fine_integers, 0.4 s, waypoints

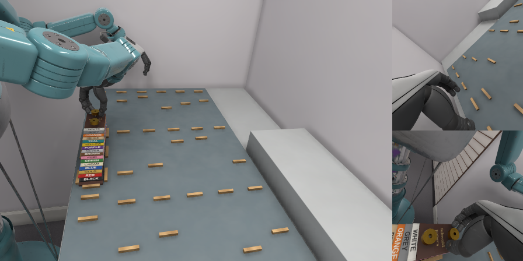R 337 170 85, 0 0 -100, -75 66 0, 28, tips 15 26 124, 24 69 125, 7 68 125. L 473 459 104, 0 0 -100, -100 0 0, 66, tips 15 -7 124, 21 -87 126, 4 -87 125. Base. Camera 413 -629 512, 26 81 -52, 97 -24 10
33679,17039,8547,12995,-28586,-67,2790,1475,2568,12424,2403,6875,12515,657,6841,12535,47264,45900,10382,-22221,22187,21,6555,1511,-653,12426,2097,-8720,12557,431,-8697,12547,0,0,0

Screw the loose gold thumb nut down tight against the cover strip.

33611,16964,8578,14130,-28065,29,2820,1492,2602,12426,2400,6798,12581,657,6779,12531,47257,45887,10391,-22220,22192,5,6540,1493,-654,12421,2094,-8737,12557,435,-8680,12546,10,-7,-3
